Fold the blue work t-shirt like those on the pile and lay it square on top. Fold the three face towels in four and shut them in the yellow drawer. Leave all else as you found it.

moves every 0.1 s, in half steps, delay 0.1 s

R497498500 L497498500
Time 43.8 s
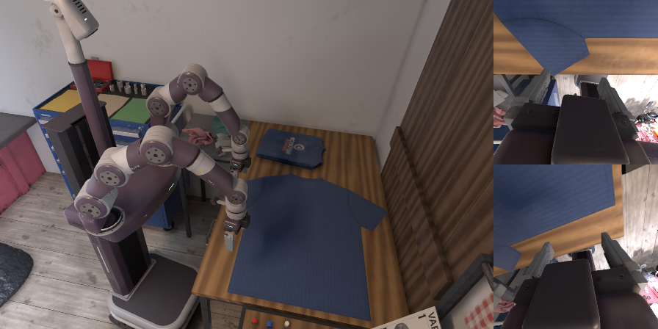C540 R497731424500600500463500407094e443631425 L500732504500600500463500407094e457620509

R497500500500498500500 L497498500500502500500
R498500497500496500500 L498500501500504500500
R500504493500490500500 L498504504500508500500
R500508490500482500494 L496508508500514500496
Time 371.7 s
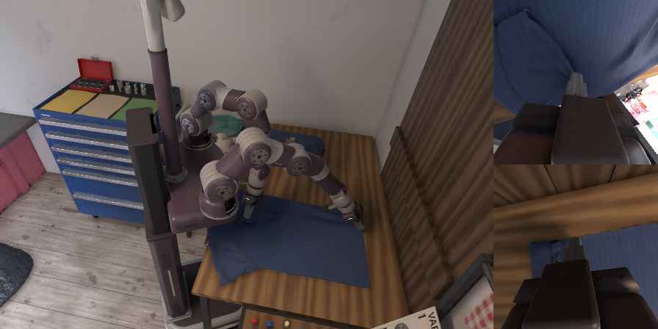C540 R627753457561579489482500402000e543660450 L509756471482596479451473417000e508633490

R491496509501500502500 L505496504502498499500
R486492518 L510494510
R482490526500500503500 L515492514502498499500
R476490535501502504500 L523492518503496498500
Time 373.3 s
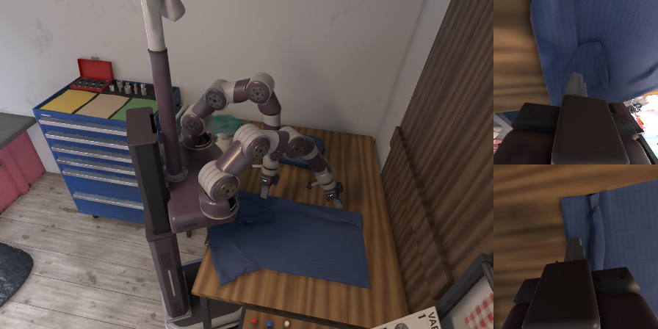C540 R611755488550586490480500402000e540656468 L528748496490599488464485408000e515625506

R490524507501500502500 L519494546506492495500
R491526501 L517494547506492495500
R493526500 L517494547508490494500
R494518495 L517494544508488494500
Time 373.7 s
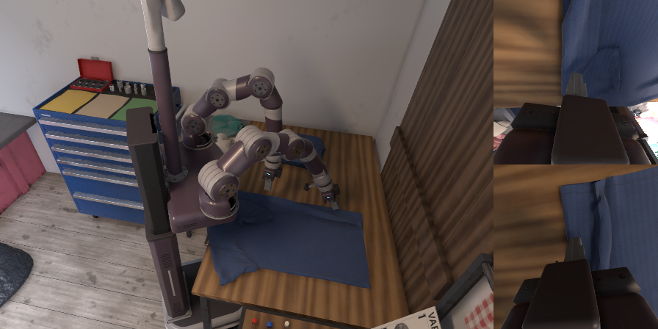C540 R610761490549587490480500402000e541660470 L533747506494599492469490405000e516623513

R494508485 L516494543508490494500
R492502469 L518494541508490494500
R489500451 L518494539508490494500
R488500442 L517494537506492495500
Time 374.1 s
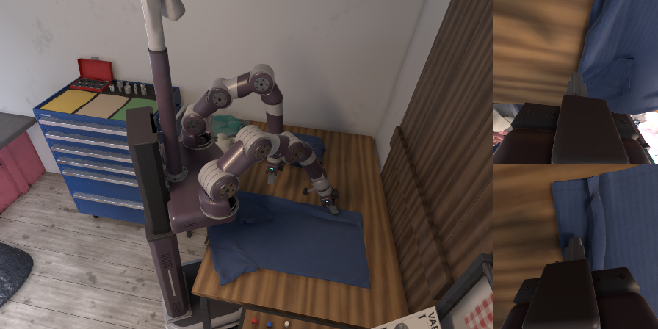C540 R608763485549587490480500402000e540661468 L537746516498600497477497403000e517622518

R486500443 L516494535505494496500
R486500443 L514494532503496498500
R488500442 L512496531
R488500447500500500500 L511496529
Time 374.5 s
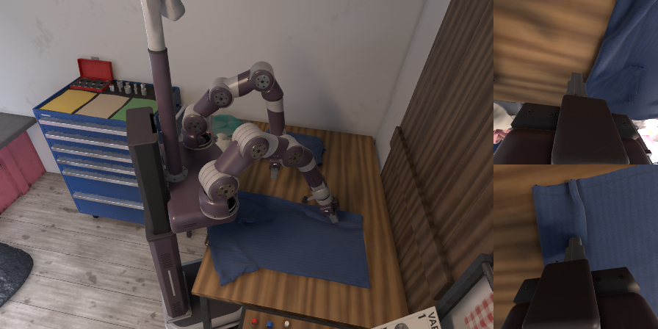C540 R606763472549587490481500402000e539659461 L540745524500600500481500402000e517622523

R487500452 L512494526
R489496464 L510494525
R494488475 L511494522
R495472484 L511494519
